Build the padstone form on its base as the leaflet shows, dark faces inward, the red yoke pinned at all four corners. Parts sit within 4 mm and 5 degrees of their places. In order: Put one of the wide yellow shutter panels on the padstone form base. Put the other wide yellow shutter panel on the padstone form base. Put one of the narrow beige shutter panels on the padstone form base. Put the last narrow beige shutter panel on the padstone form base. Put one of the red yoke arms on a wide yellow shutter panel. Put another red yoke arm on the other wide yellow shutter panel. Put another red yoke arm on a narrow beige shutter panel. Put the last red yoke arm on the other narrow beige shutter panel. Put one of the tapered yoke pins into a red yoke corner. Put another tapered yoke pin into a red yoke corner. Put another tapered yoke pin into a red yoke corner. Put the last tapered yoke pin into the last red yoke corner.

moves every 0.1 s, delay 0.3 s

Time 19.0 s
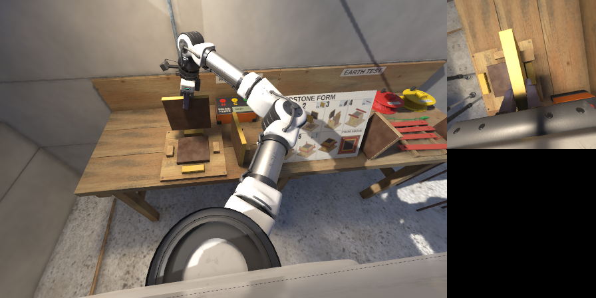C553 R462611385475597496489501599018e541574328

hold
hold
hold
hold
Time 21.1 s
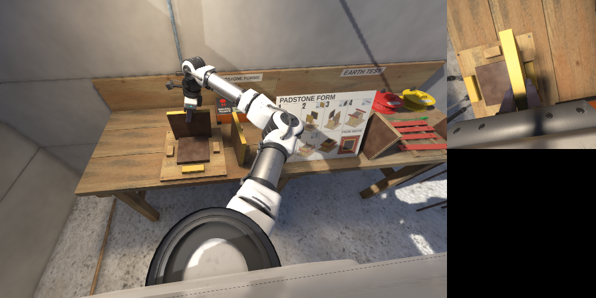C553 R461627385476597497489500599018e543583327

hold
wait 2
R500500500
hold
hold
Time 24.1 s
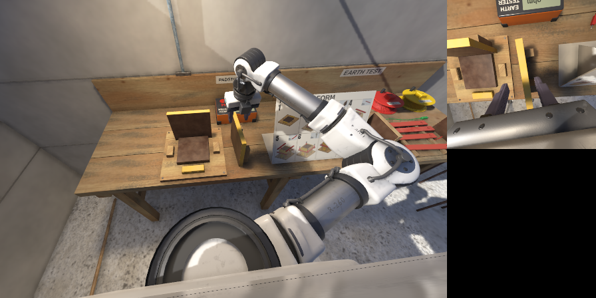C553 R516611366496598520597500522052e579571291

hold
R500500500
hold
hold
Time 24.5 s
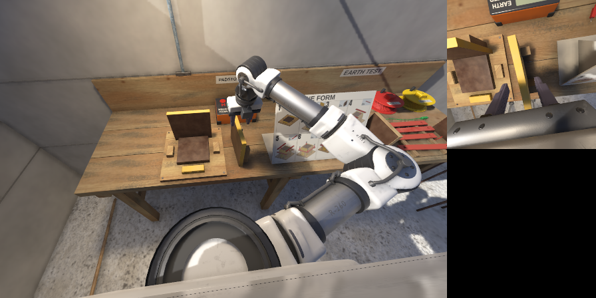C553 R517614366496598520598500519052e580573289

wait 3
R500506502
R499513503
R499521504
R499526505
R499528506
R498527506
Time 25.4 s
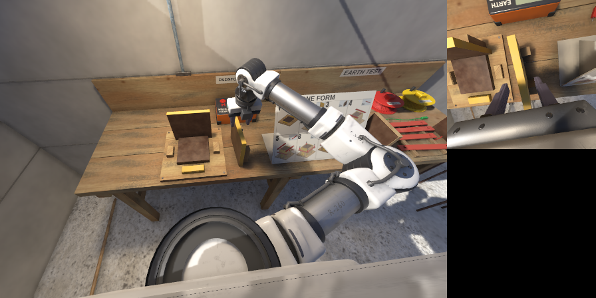C553 R517617366496598520598500519052e580574289

R499521504
R499514503
R500507501
hold
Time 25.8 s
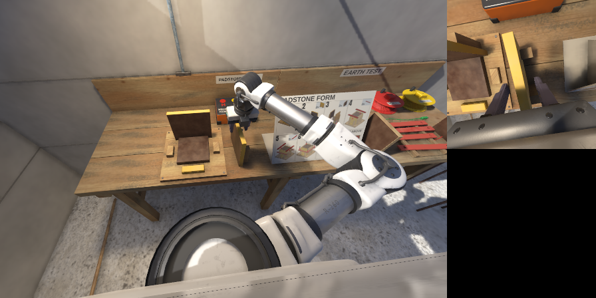C553 R517628369496598519598500519052e580579290

hold
hold
R500500500501500500460
R500500500501500500460
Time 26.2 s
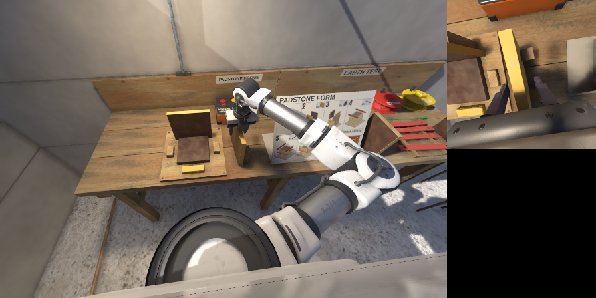C553 R517632369496598520598500519052e579581291

R500500500500500500460
hold
R500500500500500500460
R500500500500500500465
hold
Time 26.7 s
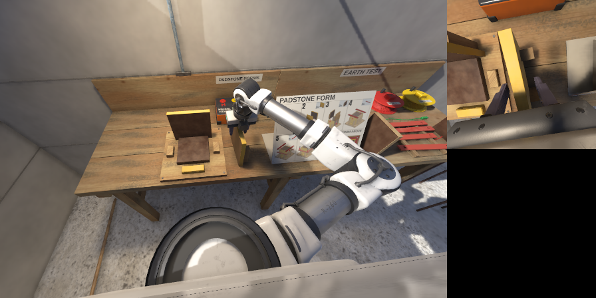C553 R517632369496598520598500519049e579581290

hold
R500496500
R499488500
R496477499
R491467496
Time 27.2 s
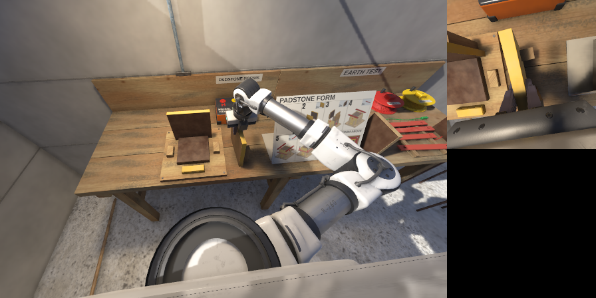C553 R517632369496598520598500519018e579581290

R486465493500506500500
R483471491500515500500e493484511
R480479490500523499500e492486513
R479485489500528499500
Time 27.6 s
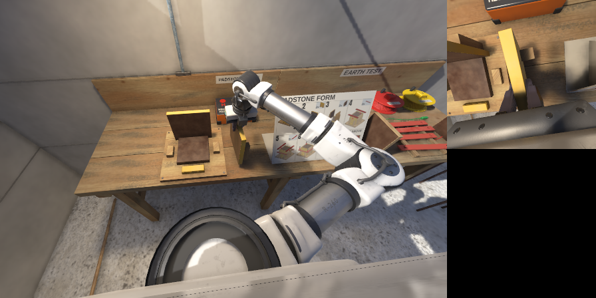C553 R515624369496598520598500519018e579577291

R477489488500530500500
R475491486501531500500
R471494484500531500500
R468497483500531500500
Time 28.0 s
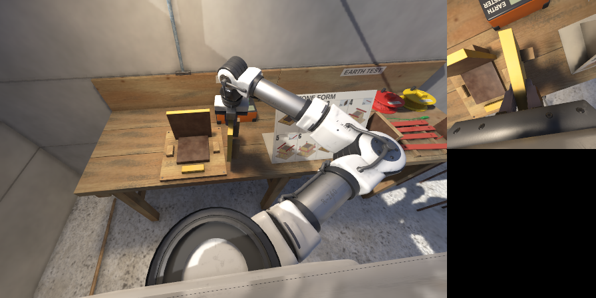C553 R507614365503598520599499490018e575570297

R463499481500531500500e474476525
R457501478500531500500e469473527
R456501477500531500500
R460503478500531500500
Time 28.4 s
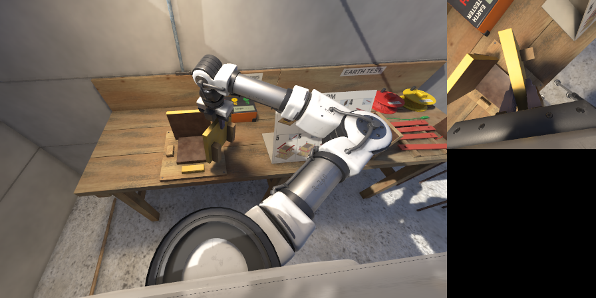C553 R496612358511598517585500448018e568564305

R467503482500530500500
R474504486500529500500
R482503490500526500500
R489503493500521500500
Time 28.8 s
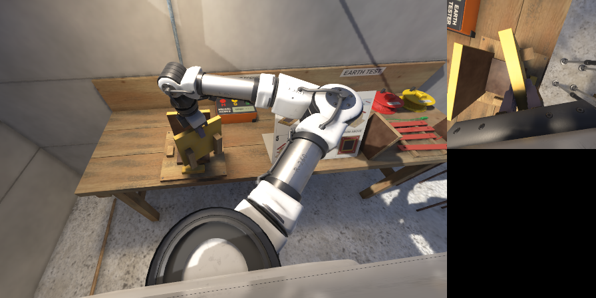C553 R479614349518598511555500416018e555556316

R493503495500515500500e492490502
R495503497501510501500e494486499
R497502499500505500500e496489499
R499500500500502500500e498494499
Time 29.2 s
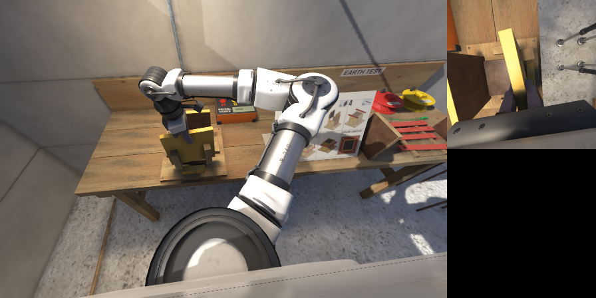C553 R471616345521598504521500402018e547555322

hold
hold
hold
hold
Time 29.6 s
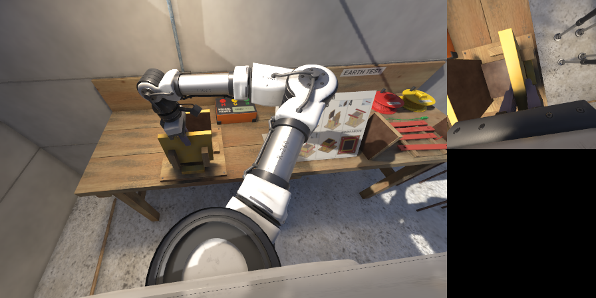C553 R469617344521598502511500401018e545550322

R500503499
R500509499
R500513499
R500513500
R500512500
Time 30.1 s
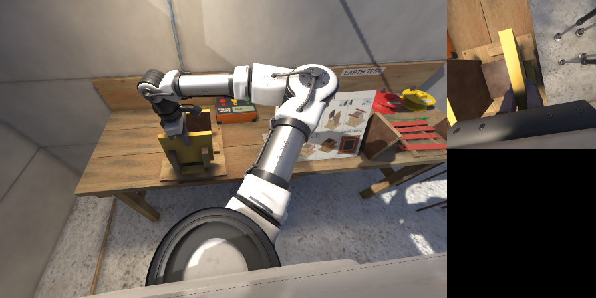C553 R469618344521598502511500401018e545550322

R500511500
R500510500
R500509500
hold
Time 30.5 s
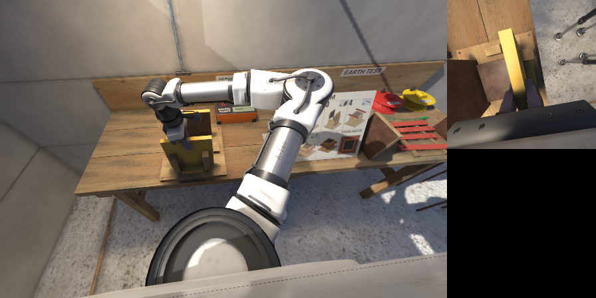C553 R469624344521598502511500401018e545553323

hold
R501502500500500500523
hold
hold
R500501500
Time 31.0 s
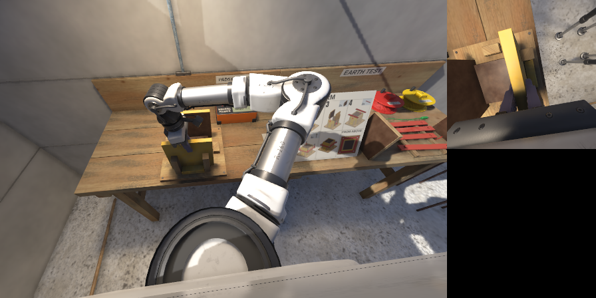C553 R469627344521598502511500401018e545555323

hold
hold
R500499500
R500493500
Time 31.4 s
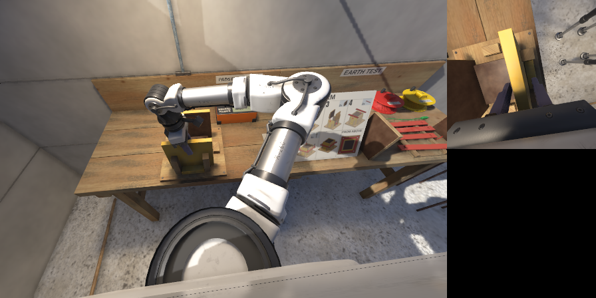C553 R469627344521598502511500401041e545555323

R500486500
R500477500
R500469500
R500459500
R500452500e501480492
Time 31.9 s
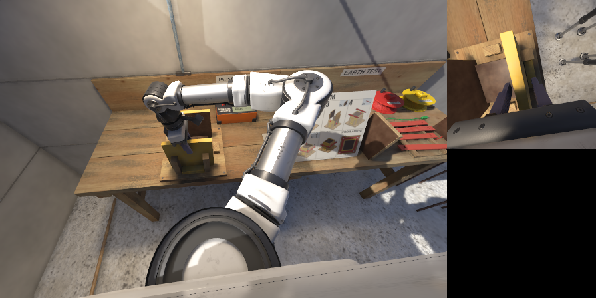C553 R469625344521598502511500401041e545553323

R500449500e499480492
R500451500e498480492
R500458500e497482493
R500466500
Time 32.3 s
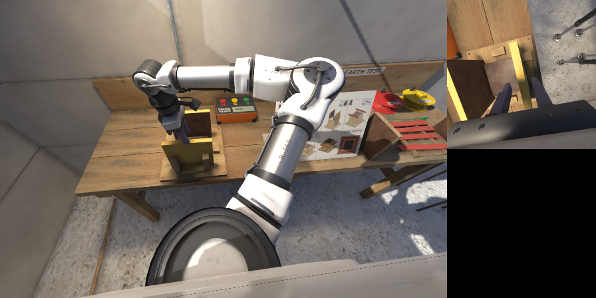C553 R469609344521598503511500401041e545546320

R500476500
R500485500
R500493500
hold
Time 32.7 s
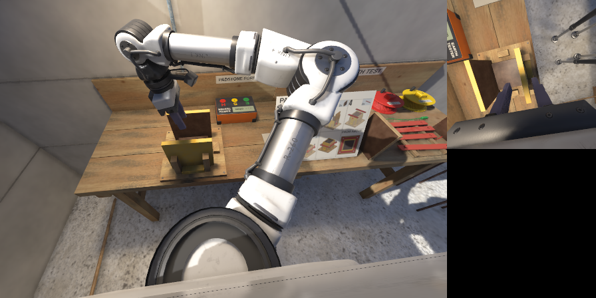C553 R470591344521598502511500401041e544538317

R500500501
hold
hold
B500499500
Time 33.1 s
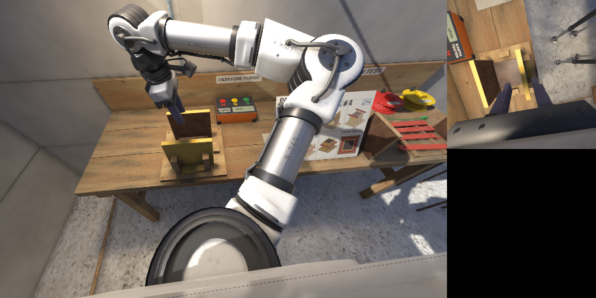C553 R470587344521598502511500401041e544537316

B501496500
B501493500
B502490500
B502487500
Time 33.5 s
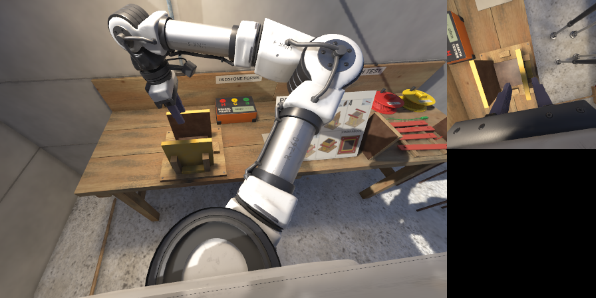C553 R470587344521598502511500401041e543537316

B503484500
R500500500 B504481500
B504478500
B504475499
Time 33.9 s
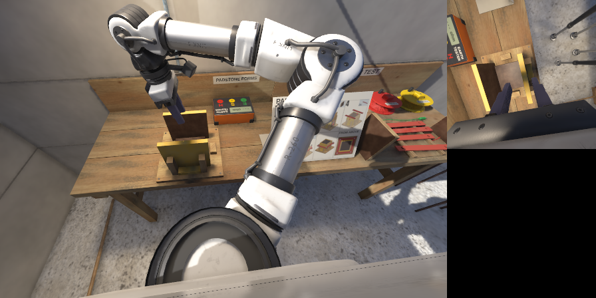C553 R470587344521598502511500401041e544537316

B505473499
B506471500
B506468500
B506466500
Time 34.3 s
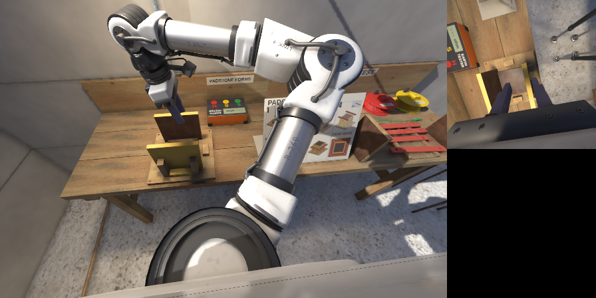C553 R469587344521598502511500401041e542537316

B506464499
B507462500
B508460500
B508459500
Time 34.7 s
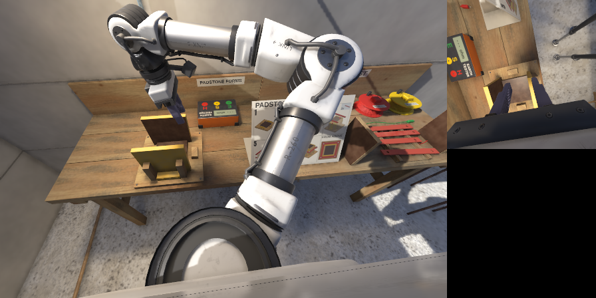C553 R469587344521598502511500401041e542537316

B508458499
B508456499
B508455499
B508454500
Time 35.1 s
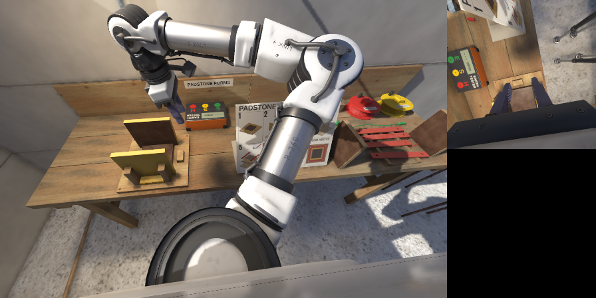C553 R469587344521598502511500401041e541536315

B509453500
B509452500
B509452499
B508452499
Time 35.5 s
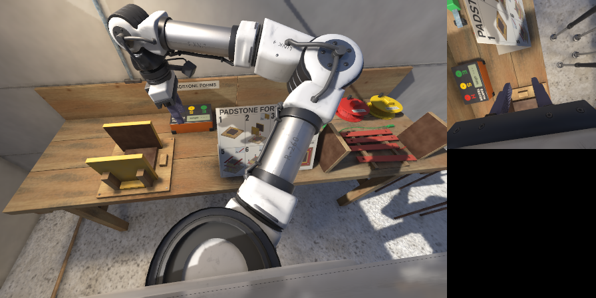C553 R469587344521598502511500401041e541537315

B509452499
B509452500
B509453500
B508454500
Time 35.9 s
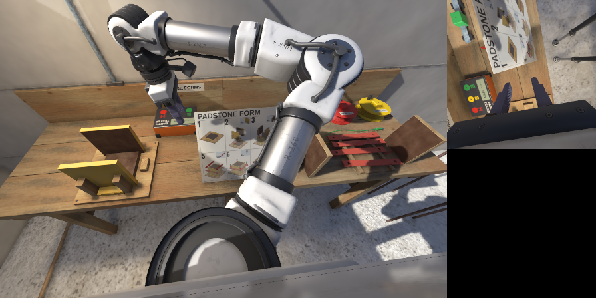C553 R469587344521598502511500401041e541537315

B508454499
B508455499
B508456500
B508458500
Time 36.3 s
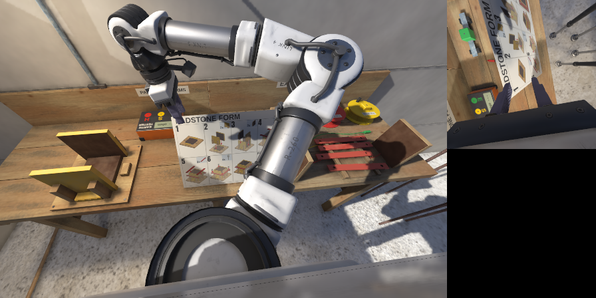C553 R469587344521598502511500401041e541537316

B508459500
B507461499
B507462499
B507465500
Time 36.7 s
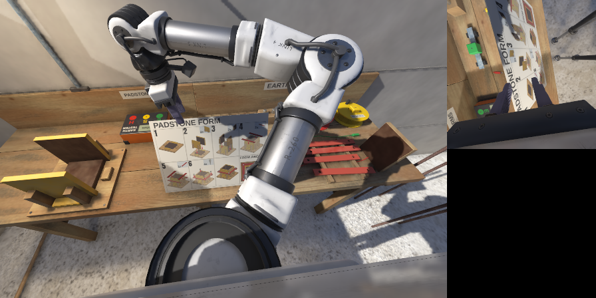C553 R469587344521598502511500401041e541537316

B506467500
B505469500
B505471499
B505474500
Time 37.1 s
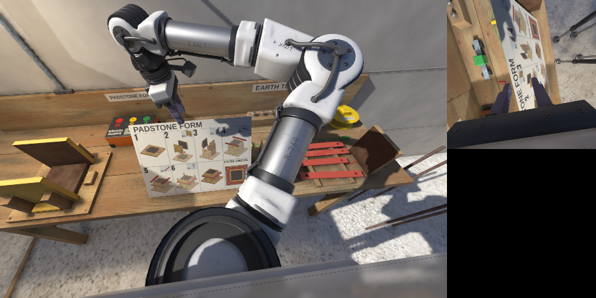C553 R469587344521598502511500401041e543536316

B505477500
B504479500
B503482500
B503485500
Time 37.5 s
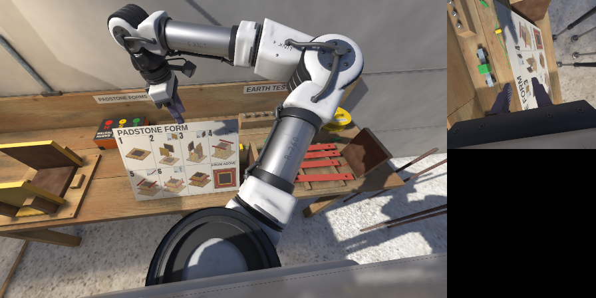C553 R469587344521598502511500401041e542537316

B502488500
B502490499
B501493500
hold
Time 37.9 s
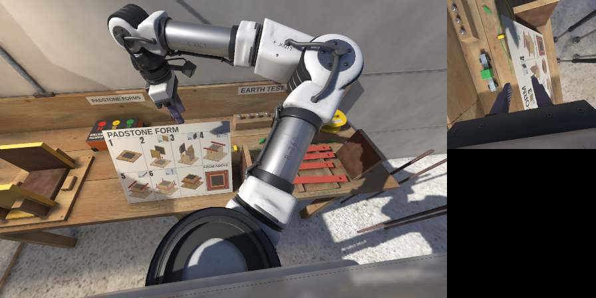C553 R469587344521598502511500401041e543537316

hold
hold
hold
hold
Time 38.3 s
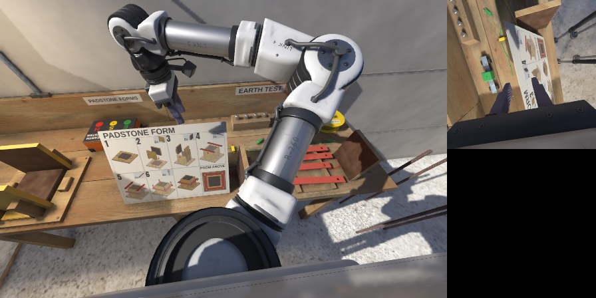C553 R469587344521598502511500401041e543537316

R503500500499497500511
R508500500499493501500
R521500500498490501500
R536500500498489501500
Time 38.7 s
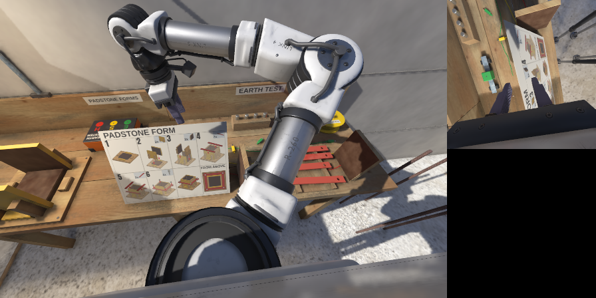C553 R469587344521598502511500401041e543537316

R550500500498489501500
R559501500498489502500
R564501500497487502500e545508456
R567501500497486501500e541508453
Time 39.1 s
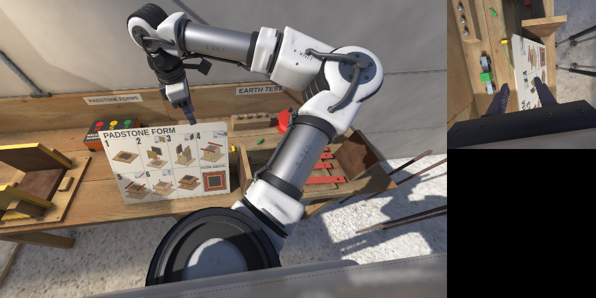C553 R480587344519598503525498403052e551539312

R567500500497484501500e536503449
R567500500497483502500e531506450
R568500501498483502500e524500449
R568501500498483501500e520504453
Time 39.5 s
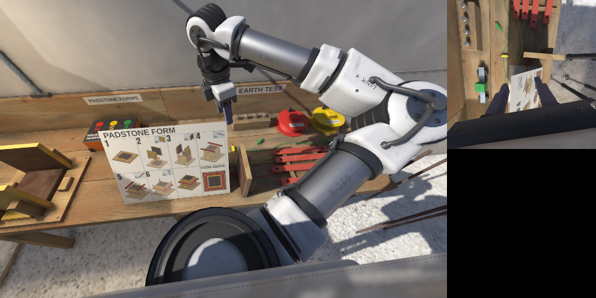C553 R507587344516599502543495410052e569544296

R568500500498482501500e516504457
R567500500498482502500e511502462
R568501500498482502500e510507467
R567501500498482501500e508509474
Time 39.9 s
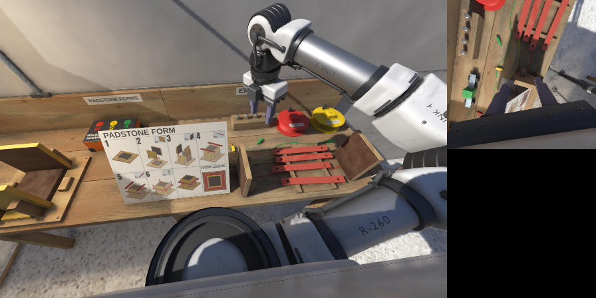C553 R535587344513599502564493423052e580546275

R567501501498482501500e504501477
R567500500499482501500e502500482
R568500500499482501500e503506489
R568501500499482502500
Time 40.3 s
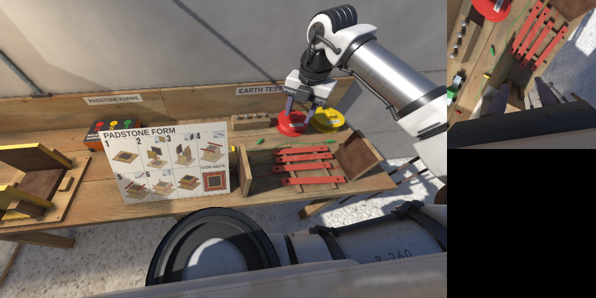C553 R562588344509600501581493442052e585549261

R567501501499482502500
R567501501499482501500
R567501501499482501500
R567503501500482501500
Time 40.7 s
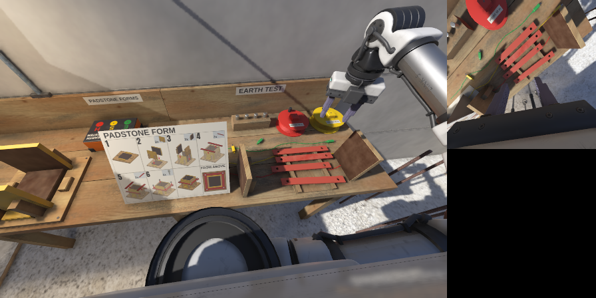C553 R591588344505600501593495464052e586551256

R565510501500480502500
R561519502500480502500
R551533502500484501500
R539543502500490499500
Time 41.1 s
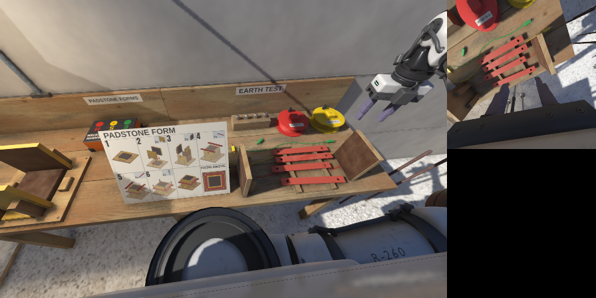C553 R619589344502600501599498489052e586554261

R524544501
R512539502
R505529502
R501519501500500500500
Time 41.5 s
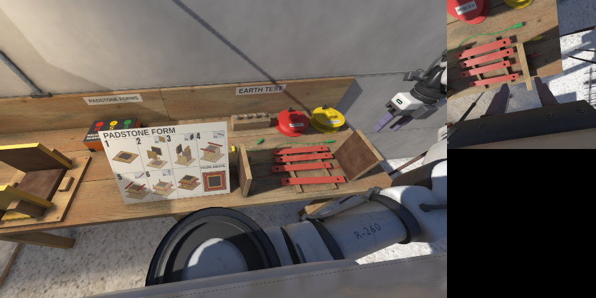C553 R638603344500600500600500508052e585560272

R500510501
hold
hold
hold
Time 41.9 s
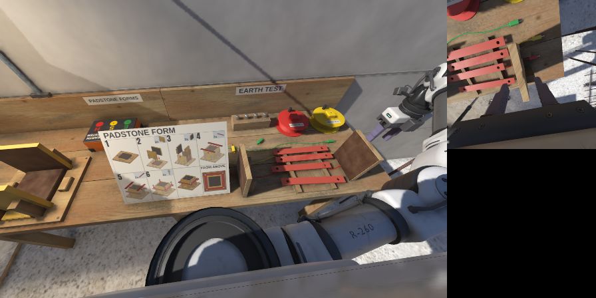C553 R640614344500600500600500509052e586566272

R499505501
R498512501
R498521501
R499527502
R500529502501499499500
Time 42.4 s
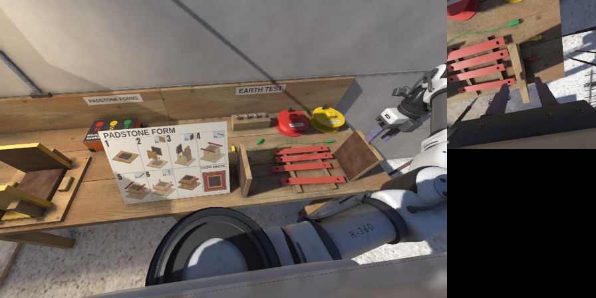C553 R640616345500600501600500509052e586568272

R500527501
R500521500500500500500
R500514500
R500507500
